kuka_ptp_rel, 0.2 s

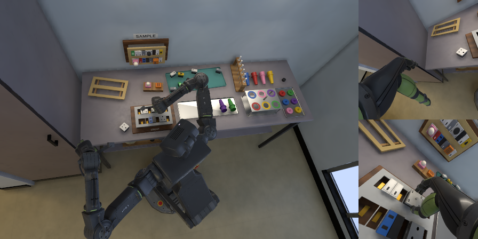R joints 111 32 -102 125 73 -98 119, 418 -117 84, -1 0 -100, 88 -47 -1, 40, tips 16 19 125, 24 74 125, 7 73 125, -10 43 56, -22 42 51. L joints 34 116 11 118 117 -84 30, 302 358 305, 0 0 -100, -100 0 0, 96, tips 15 12 123, 21 -106 124, 4 -106 125, -13 -107 122, -28 -104 102. Torso joints 332. Base. Camera -131 301 1377, 26 -35 -90, -63 -77 11

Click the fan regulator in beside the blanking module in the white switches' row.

R: PTP_REL {A1 -0.10, A2 0.02, A3 -0.07, A4 0.06, A5 -0.14, A6 0.03, A7 0.07}
R: GRIP(24.9)
R: SET_thumb({thumb_x 0.4, thumb_y 3.5, thumb_z -2.5})
R: SET_index({index_x -0.5, index_y -1.5, index_z -0.7})
R: SET_middle({middle_x 0.6, middle_y -1.8, middle_z -0.4})
